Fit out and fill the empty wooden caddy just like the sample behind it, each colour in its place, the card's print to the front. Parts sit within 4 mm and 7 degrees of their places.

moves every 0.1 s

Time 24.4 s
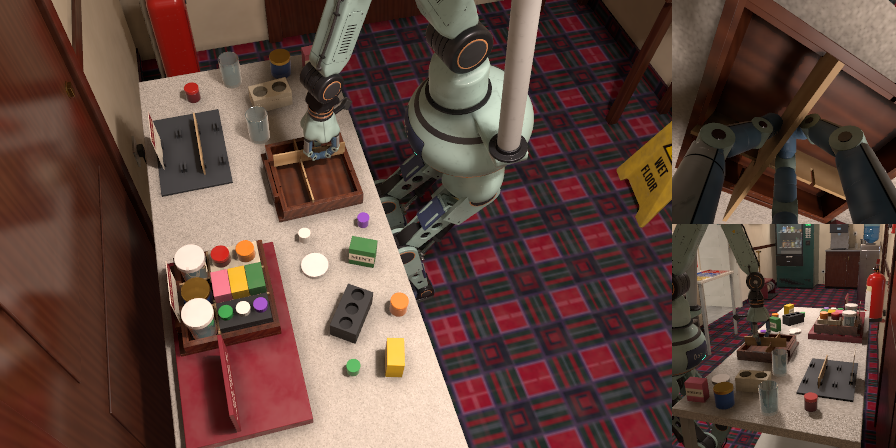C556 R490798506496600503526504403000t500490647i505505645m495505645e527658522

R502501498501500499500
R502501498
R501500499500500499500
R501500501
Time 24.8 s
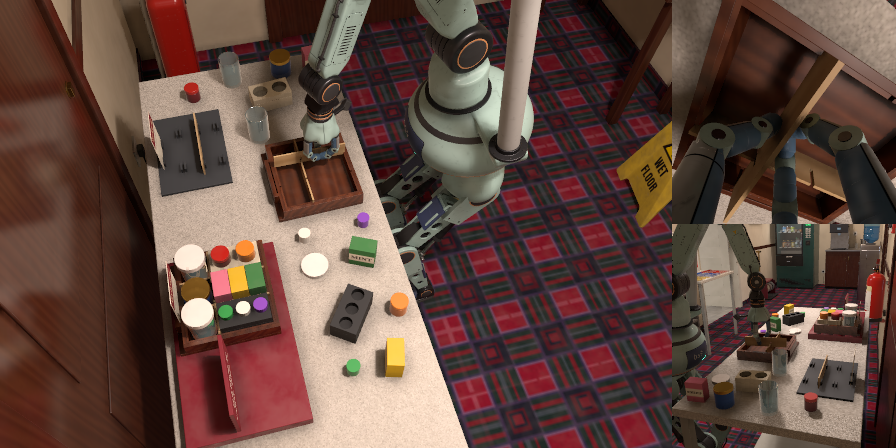C556 R491799506497600504526505404000t500490647i506504645m495504645e527658521

R500501503500500499500
R500501503
R501501501501500498500
R501502499
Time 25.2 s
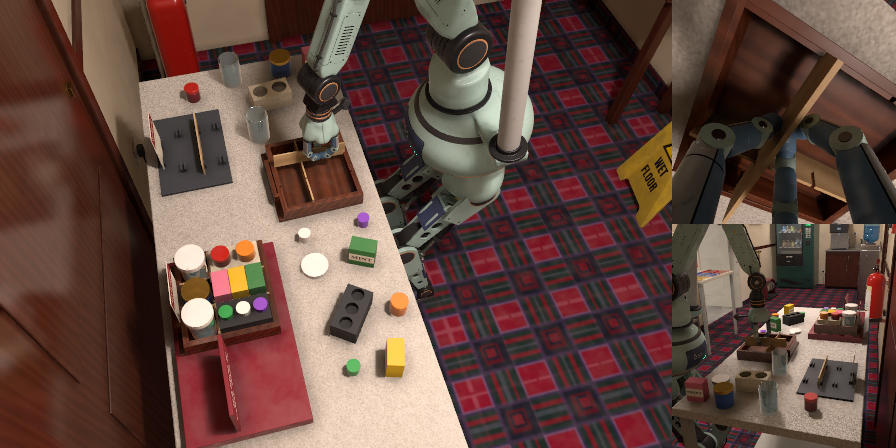C556 R490799506498600504526505404000t500490647i505505645m495505645e526659521

R501503499501500498500
R501502500501500497500
R500502500
R500502500
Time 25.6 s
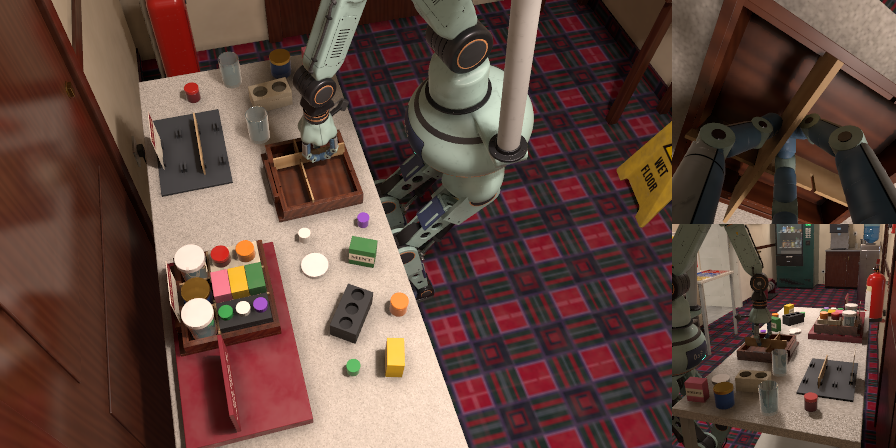C556 R490800506502600505526505404000t500490647i505505645m495505645e524660521

R500502500
R499502500
R500502500499500501500
R501502500499500502500
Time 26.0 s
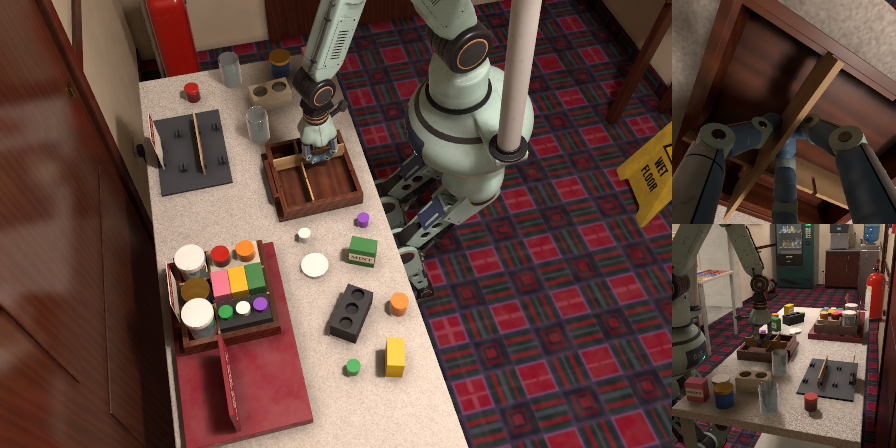C556 R490800506502600505526505404000t500490647i506505645m495505645e524660520

hold
hold
hold
R501502501500500503500
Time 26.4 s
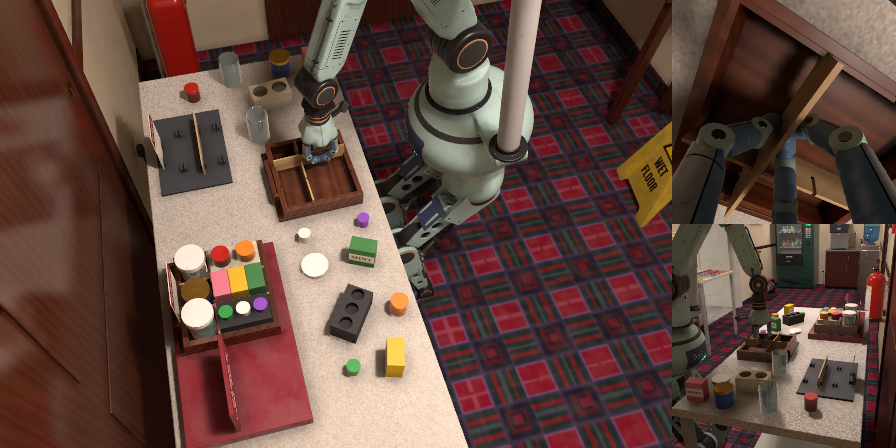C556 R490801506500600505526504404000t500490647i505505645m495505645e524660520

R502504501499500504500
R501505500
R501506501500500501500
R501506501
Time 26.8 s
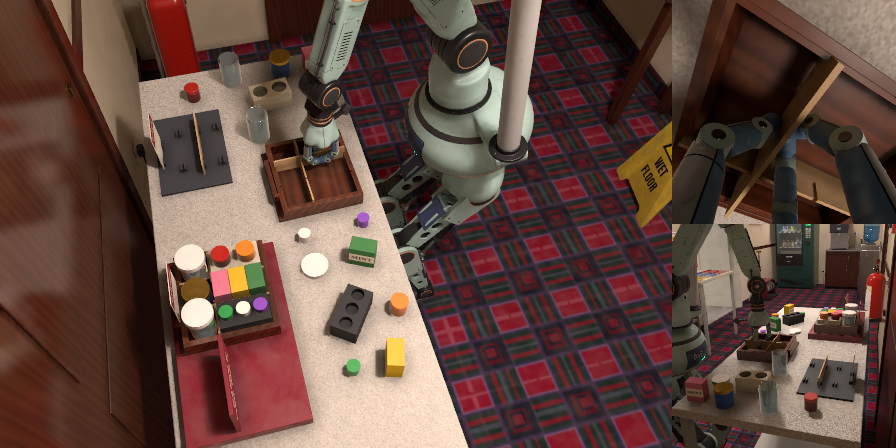C556 R490803506496600504526505404000t500490647i505505645m495505645e523661520

R501505500
R501504500
R500503500
hold
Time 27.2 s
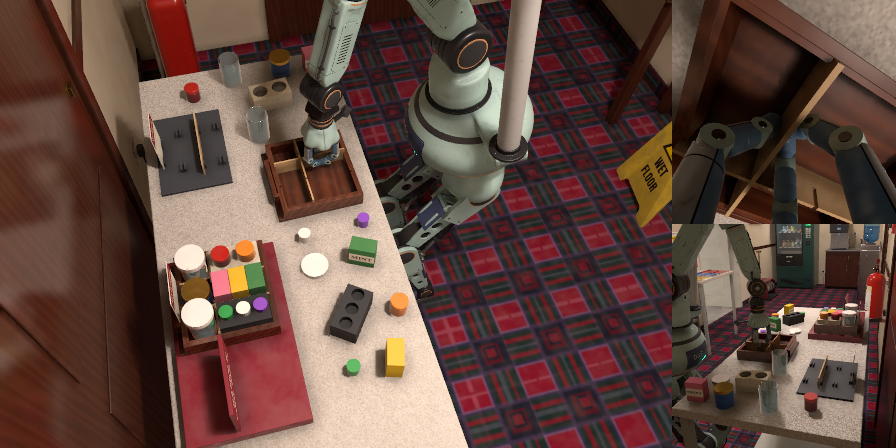C556 R490805506496600504526505404000t500490647i505505645m495505645e522662519

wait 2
Rt500508495i491494494m509494494
Rt500499500i499500500m501500500
Rt500498500i502501500m498501500
Rt500496500i504502500m497502500
Rt500493500i507503500m492504500
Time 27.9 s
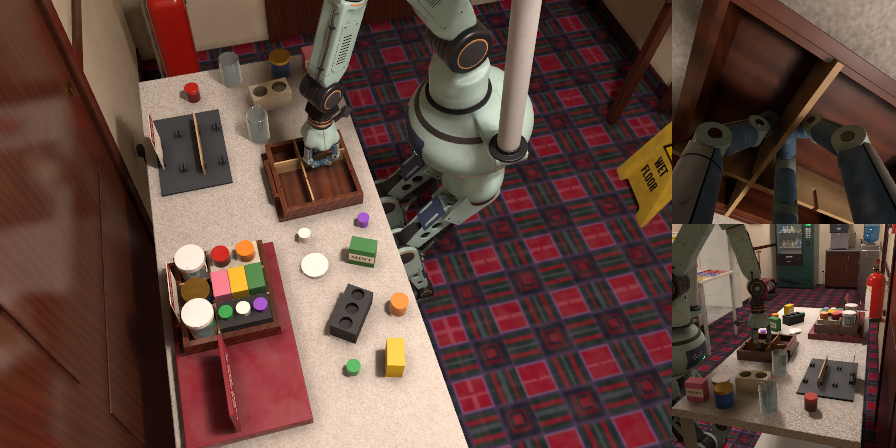C556 R490805506496600504526505404005t500487647i508506646m493506646e522662519

Rt500493499i507503500m492503500
Rt500496500i507503501m493503501
Rm496501501
R500496500
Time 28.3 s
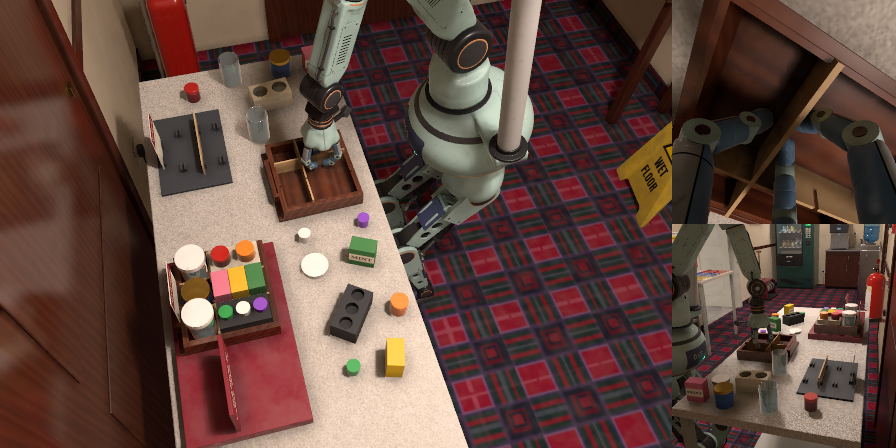C556 R490805506496600504526505404020t500481647i515509646m485509646e522662519

R500489500
R496478501500501500500
R489467501
R475469502499508500500
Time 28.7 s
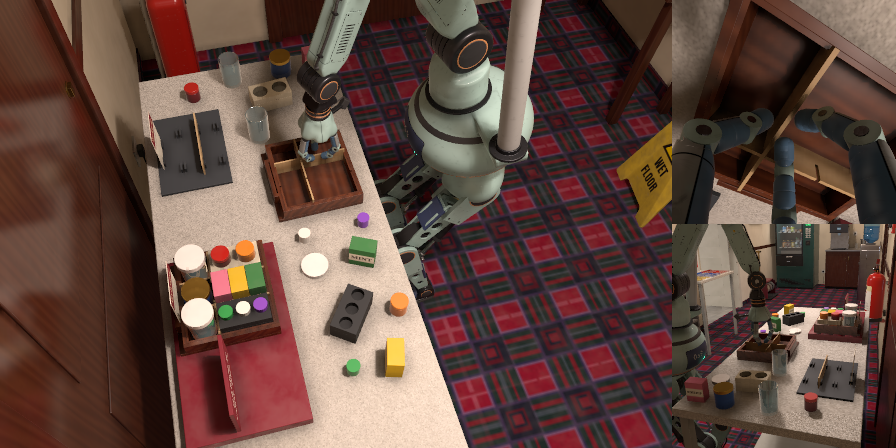C556 R488796506495600504525505403021t500481647i516510646m485509647e528657523

R457482505499520500500
R445494506498529500500
R445498506498533500500
R448498506498535500500
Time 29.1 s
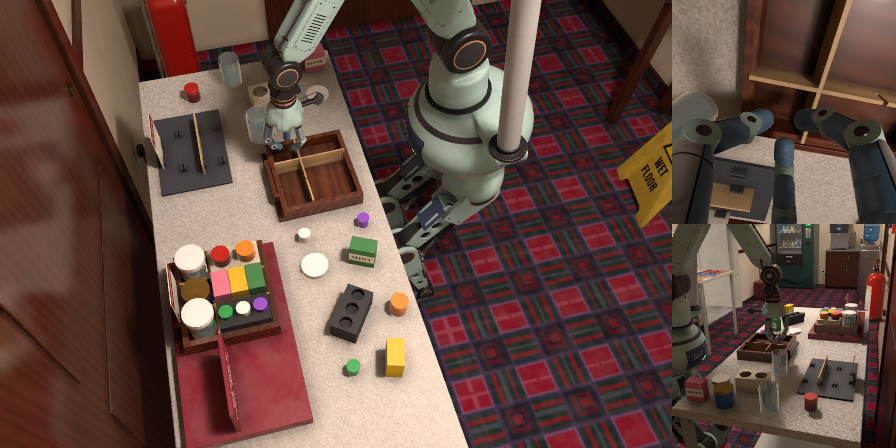C556 R467790509497600503486502401021t500481647i516510646m485509647e521661524

R449498505498535500500
R449498505499535501500
R448497506499535501500
R449497506499535500500
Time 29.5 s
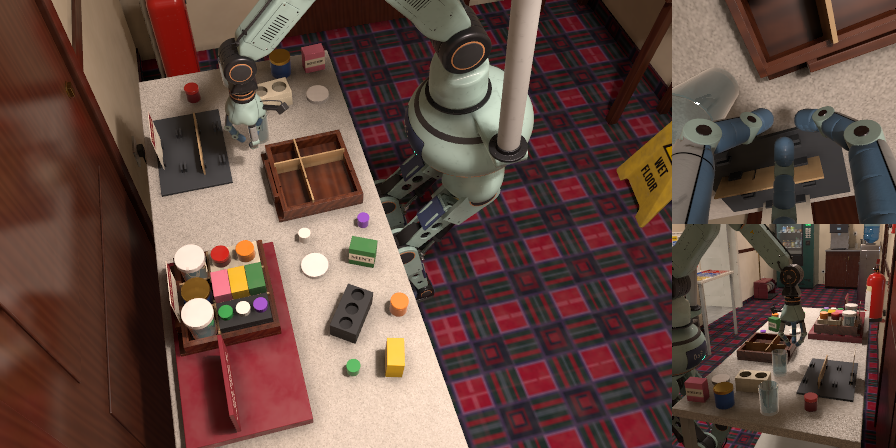C556 R445789512499600502437501422021t500481647i516510646m485509647e509670525

R448498506498535500500
R447498505499535500500
R447498505499534500500
R454502504499527501500
